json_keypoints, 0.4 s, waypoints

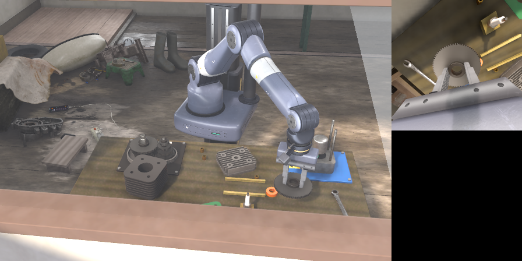R 470 438 110, 0 0 -100, 0 -100 0, 38. Base. Camera 1474 539 961, -76 -32 -56, -37 93 -2
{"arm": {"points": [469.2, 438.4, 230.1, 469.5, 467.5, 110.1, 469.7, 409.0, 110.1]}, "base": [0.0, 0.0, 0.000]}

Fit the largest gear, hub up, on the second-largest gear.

{"arm": {"points": [448.1, 288.9, 246.7, 448.3, 298.5, 126.7, 448.4, 278.5, 126.8]}}
